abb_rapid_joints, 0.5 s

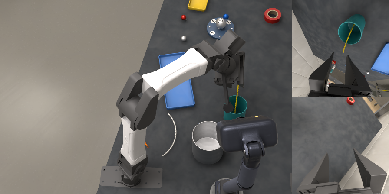R joints -37 -39 145 43 58 98, 307 -326 937, 67 16 -73, 63 -63 45, 75. L joints 47 9 92 46 89 41, 319 -28 954, 35 -41 -84, 18 91 -37, 38. Camera -525 104 2264, 52 10 -85, 7 -99 -7
T_ROB_R: MoveAbsJ [-36.6,-38.9,144.8,42.6,58.3,98.4], vmax, fine, tool0;
T_ROB_R: g_MoveTo 75.0;
T_ROB_L: MoveAbsJ [47.3,8.9,92.2,46.3,89.0,41.4], vmax, fine, tool0;
T_ROB_L: g_MoveTo 38.0;

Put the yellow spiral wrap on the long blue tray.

T_ROB_L: MoveAbsJ [46.8,11.2,92.3,45.2,88.8,41.5], vmax, fine, tool0;
